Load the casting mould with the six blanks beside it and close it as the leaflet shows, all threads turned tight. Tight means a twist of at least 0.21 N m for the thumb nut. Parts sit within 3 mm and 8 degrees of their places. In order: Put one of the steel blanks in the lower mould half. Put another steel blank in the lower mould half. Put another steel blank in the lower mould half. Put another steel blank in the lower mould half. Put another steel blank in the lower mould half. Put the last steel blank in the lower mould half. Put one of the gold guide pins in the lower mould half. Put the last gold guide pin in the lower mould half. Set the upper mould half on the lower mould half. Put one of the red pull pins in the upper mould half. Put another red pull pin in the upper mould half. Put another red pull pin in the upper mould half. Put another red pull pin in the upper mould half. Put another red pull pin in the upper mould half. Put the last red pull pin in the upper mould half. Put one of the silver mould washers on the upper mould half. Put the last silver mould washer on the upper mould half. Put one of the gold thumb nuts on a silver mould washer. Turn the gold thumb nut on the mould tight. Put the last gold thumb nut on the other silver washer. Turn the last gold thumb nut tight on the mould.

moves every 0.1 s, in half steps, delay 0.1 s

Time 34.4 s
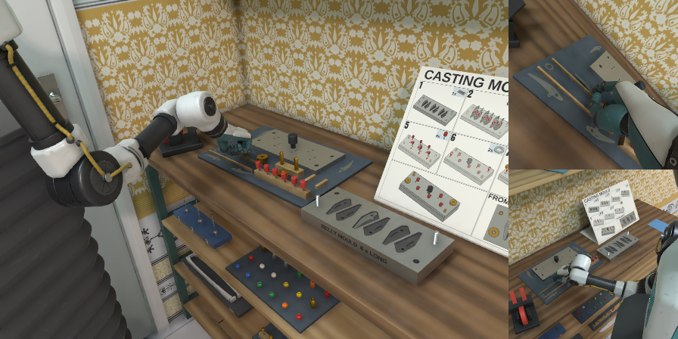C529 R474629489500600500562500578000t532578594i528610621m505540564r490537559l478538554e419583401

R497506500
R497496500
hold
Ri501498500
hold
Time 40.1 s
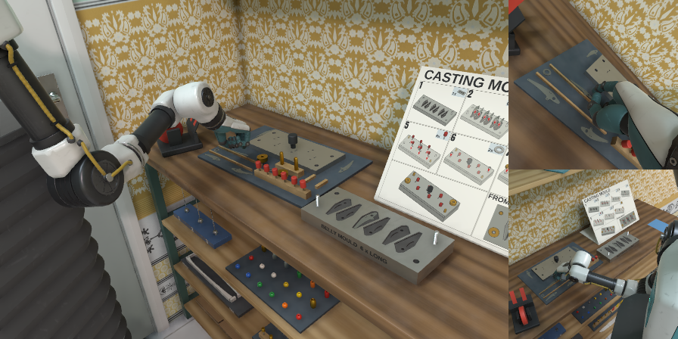C529 R473625489500600500562500578000t532578594i529610621m505540564r490537559l478538554e419583401

R497514500
R497502500498500499500
hold
hold
R497498500
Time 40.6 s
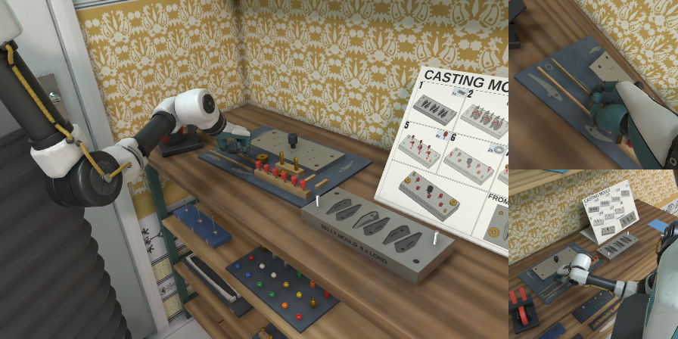C529 R473628489500600499562500578000t532578594i529610621m505540564r490537559l478538554e418583401

R497500500
R498502499
R500504500
R499504502
R497504500
R497506500
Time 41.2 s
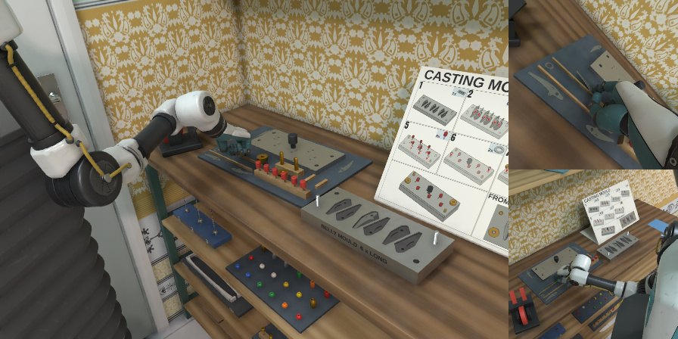C529 R474629489500600499562500578000t532578594i528610621m505540564r490537559l478538554e418583401

R498506499
R497496500
R498496499i501498500
hold
Ri501498501
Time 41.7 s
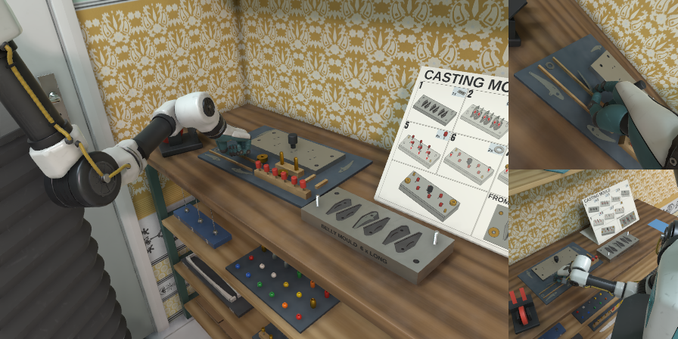C529 R473629489500600500562500578000t532578594i529611621m505540564r490537559l478538554e418583401

Ri500498501
hold
R497498500
R495500504i500498501
R494500508500500503500i500497501
R492500514
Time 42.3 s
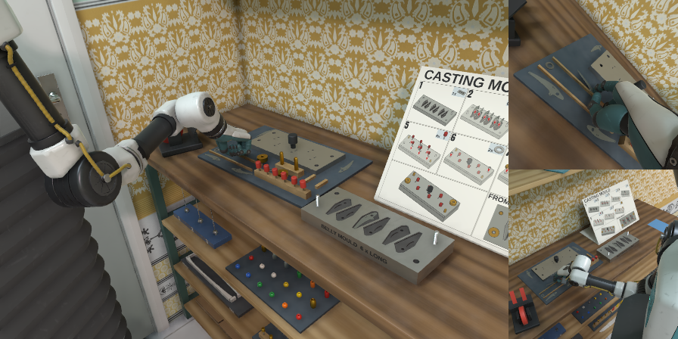C529 R473630489501600500563500578000t532578594i529611621m505540564r490537559l478538554e418583402

R487502520
R485502526
R485502526
R489500527
R495500526i501499501
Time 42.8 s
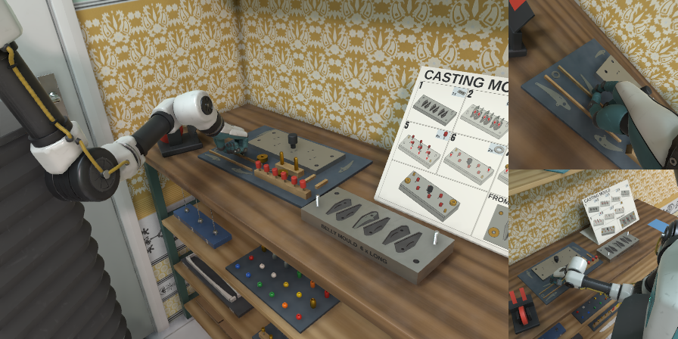C529 R471630495499600500563500578000t532578594i528609621m505540564r490537559l478538554e416583407

R497500528
R497500528i501500500
R497500528
R497500528i501501500
R497498528
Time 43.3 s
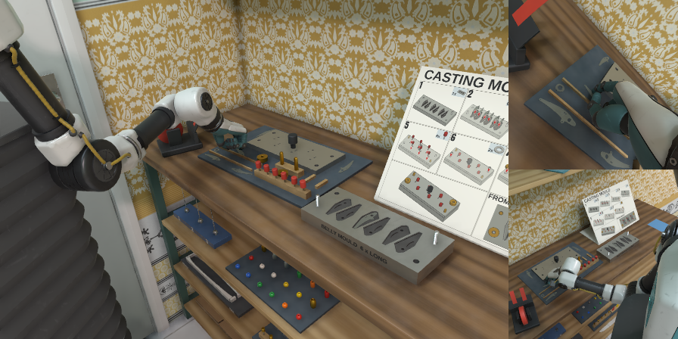C529 R470630501499600500563500578000t532578594i529609622m505540564r490537559l478538554e415582414

R498498526
R498498526i500501499
R498498523i500500499
R498498516i500501499
hold
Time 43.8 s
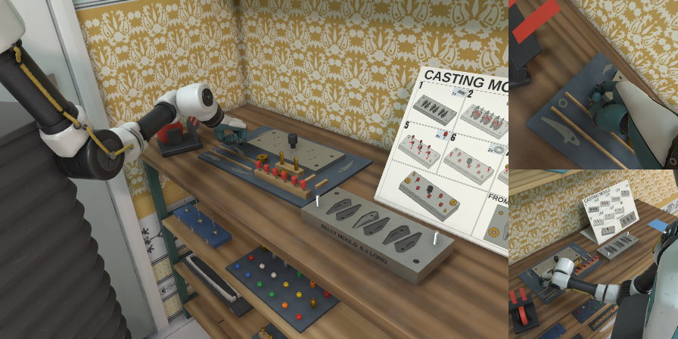C529 R470630509499600500563501578000t532578594i529610621m505540564r490537559l478538554e415580421

hold
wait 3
R498498499i500500501
R498500499
hold
Ri500501499
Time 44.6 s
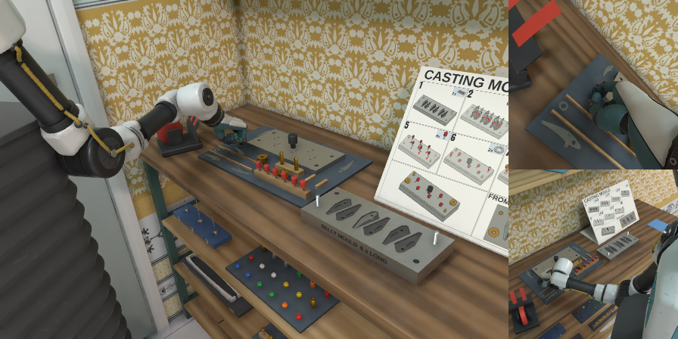C529 R470630510499600500562500578000t532578594i529610622m505540564r490537559l478538554e415580422

hold
R500498500
R500486500i499499500
R498470499
R497452500
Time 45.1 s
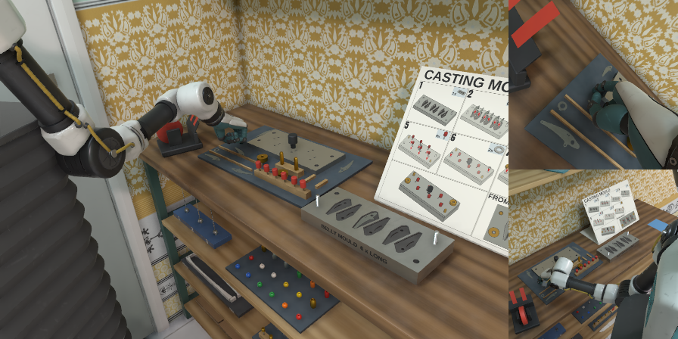C529 R470629509499600500562501578000t532578594i529611621m505540564r490537559l478538554e415580422

R497442500
R498446499
R498460499
R498478499
hold
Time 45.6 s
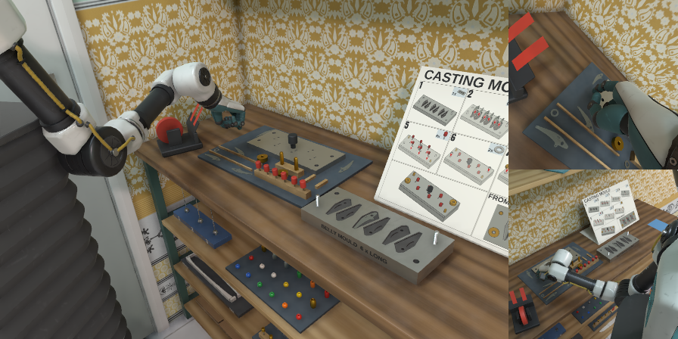C529 R470617509499600500562501578000t532578594i528610621m505540564r490537559l478538554e415580422

hold
R497498478
R499498452501500498500
R501502428
R502504418
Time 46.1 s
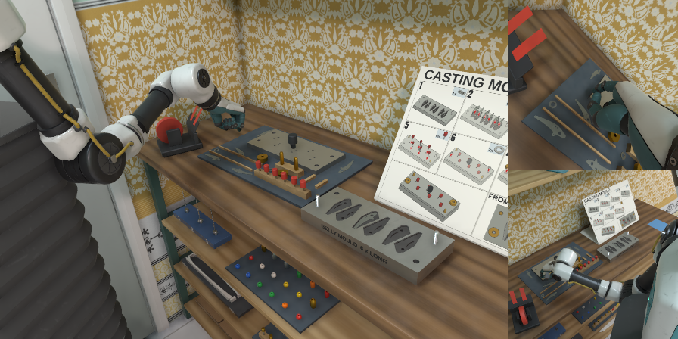C529 R470617503500600500562500578000t532578594i528610621m505540564r490537559l478538554e416581417

R500514440
R499524472498500499500
R499518492498500499500
R497506500
hold
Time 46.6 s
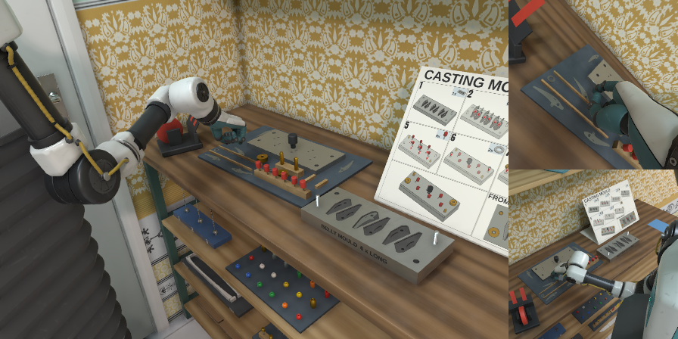C529 R471621492500600500562500578000t532578594i528610621m505540564r490537559l478538554e417583404

hold
R498512499
R498528499
R498534499
R497528500
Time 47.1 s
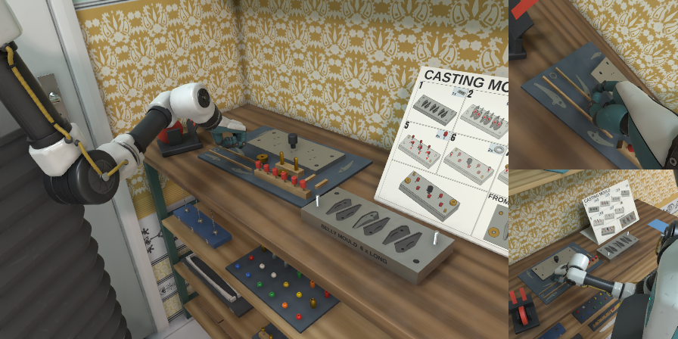C529 R471626492500600500562500578000t532578594i528610621m505540564r490537559l478538554e416584404

R497514500
hold
hold
R498498499
R500500500
R500504500
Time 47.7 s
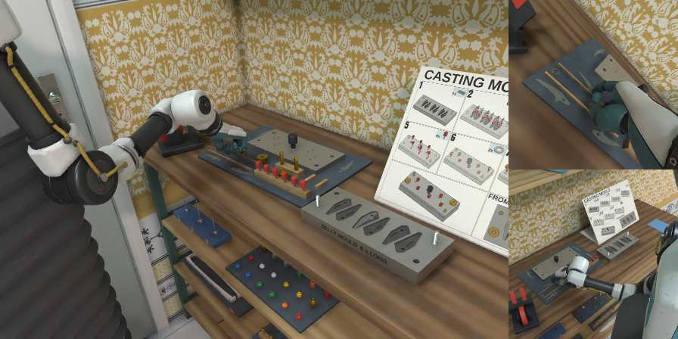C529 R471629492500600500562500578000t532578594i528610621m505540564r490537559l478538554e416584404

R497504500
R497504500
R497504500
R497496500i501500501
R498496499
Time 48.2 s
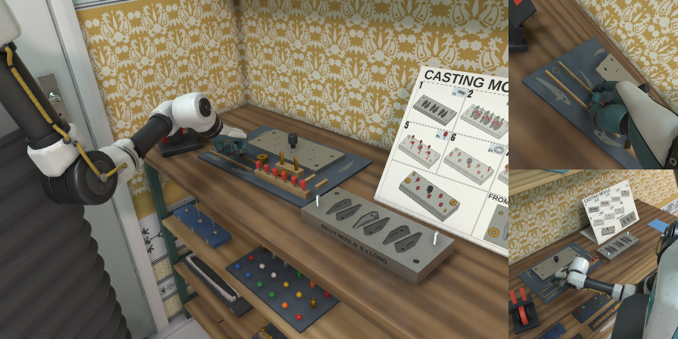C529 R471630492501600500563499578000t532578594i528610621m505540564r490537559l478538554e415584404

hold
Ri500499500
hold
hold
R498500503
R497502508499500502500
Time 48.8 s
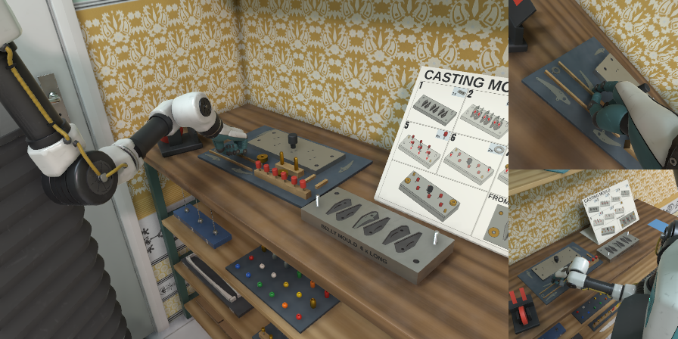C529 R471630492500600500563500578000t532578594i529610621m505540564r490537559l478538554e416584404

R496500515
R496500522i500499500
R496500525
R495500524
R495500524
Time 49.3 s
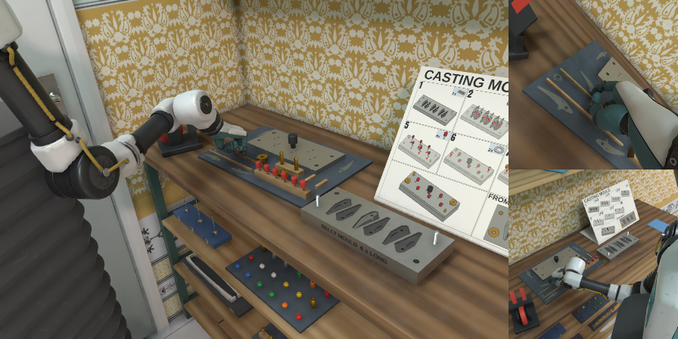C529 R471630496500600500563500578000t532578594i528610621m505540564r490537559l478538554e415583408

R495500524
R495500524
R495500524
R496500522i501498501
R497500520
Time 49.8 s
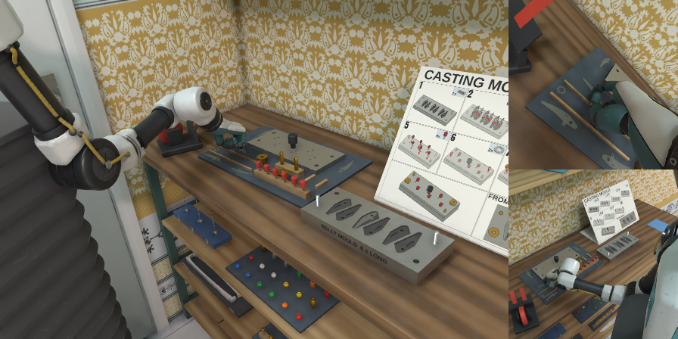C529 R470630503500600500563500578000t532578594i529611621m505540564r490537559l478538554e414582414

hold
R498500503
hold
Ri500498501
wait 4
Ri499498500
hold
hold
R498484499
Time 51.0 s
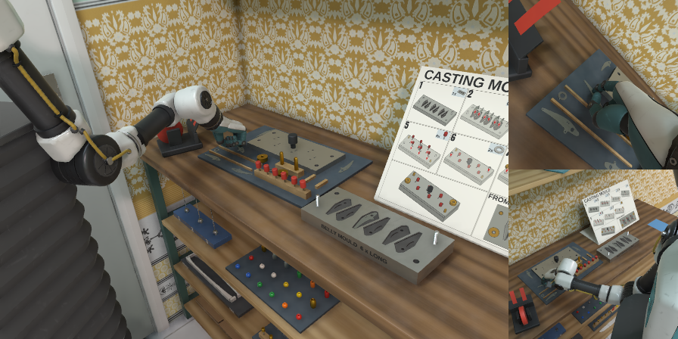C529 R470630505500600500562500578000t532578594i529610621m505540564r490537559l478538554e414582417

R498466499i500497501
R498450499500500500500i500500501
R498442499i500502500
R498448499
R497462500
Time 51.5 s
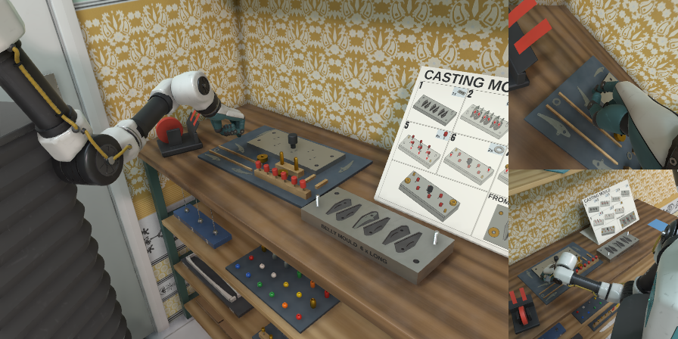C529 R470620505500600500562500578000t532578594i528609622m505540564r490537559l478538554e415581417

R497480500
hold
hold
R502502481
R503508462
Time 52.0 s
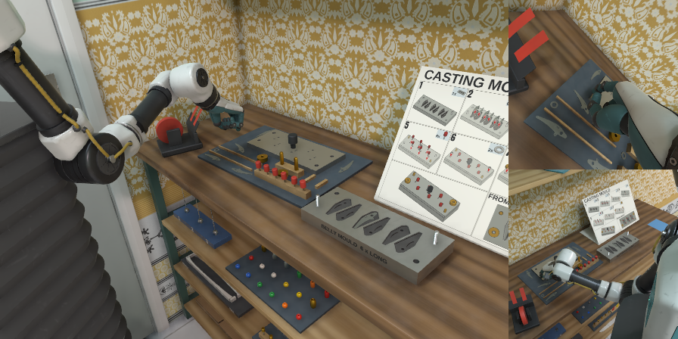C529 R470617505500600500562500578000t532578594i528610622m505540564r490537559l478538554e415581418

R503518467
R502524481
R500516493
R498506499
hold
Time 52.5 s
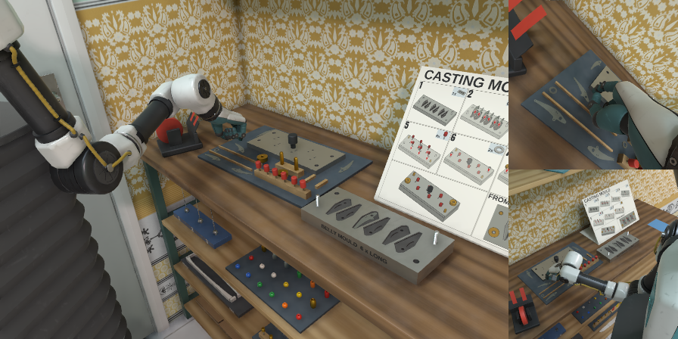C529 R471621498500600500562500578000t532578594i528610622m505540564r490537559l478538554e416583411

hold
hold
hold
R497512500
R497528500
R496532499
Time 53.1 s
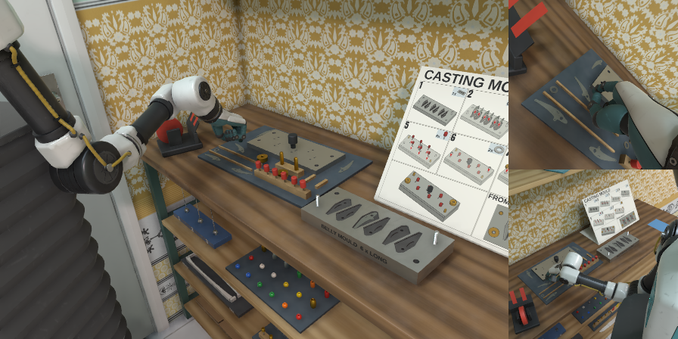C529 R471624499500600500562500578000t532578594i528610622m505540564r490537559l478538554e416583411

R497526500
R497518500
R500508500
R498502499
hold
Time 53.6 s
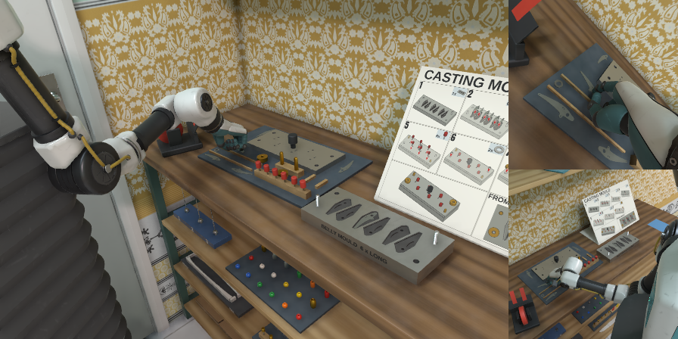C529 R471630499500600500562500578000t532578594i528610621m505540564r490537559l478538554e415583411

R497498500
hold
Ri501500500
hold
R498498503i501499500
R498500509
R500500517
R499498522498500499500
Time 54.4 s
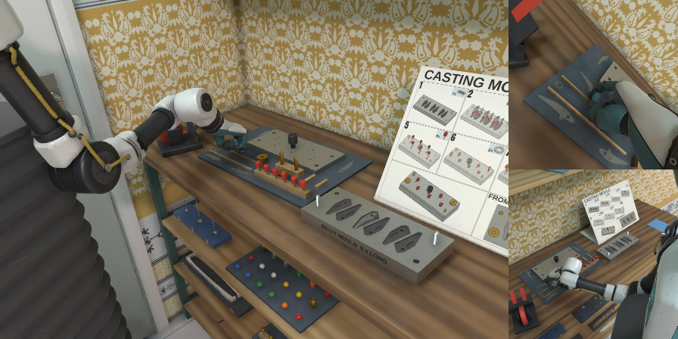C529 R471630500500600500563500578000t532578594i529609621m505540564r490537559l478538554e415583412

R499498524
R499498524
R500498517
hold
Ri500501500
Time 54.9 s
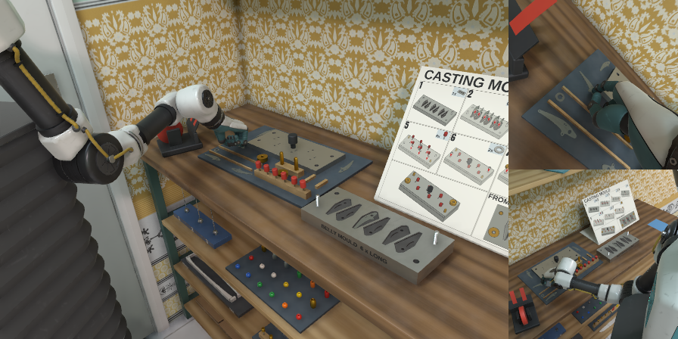C529 R471630505500600500563500578000t532578594i529609621m505540564r490537559l478538554e415581418

hold
R497498500i499500500
hold
R497490500
R498478499
R498462499
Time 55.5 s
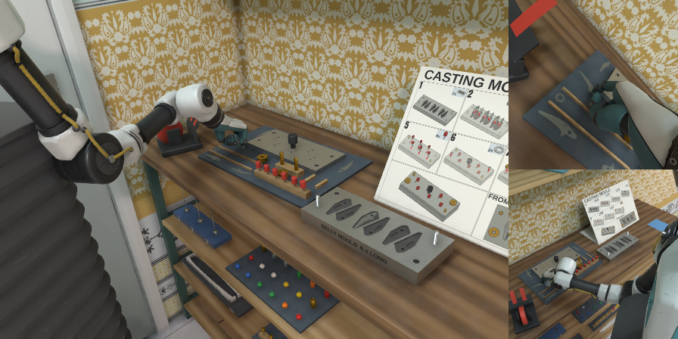C529 R471629506500600500563500578000t532578594i528610621m505540564r490537559l478538554e415581418

R498448499
R498448499
R498460499
R499474502
hold
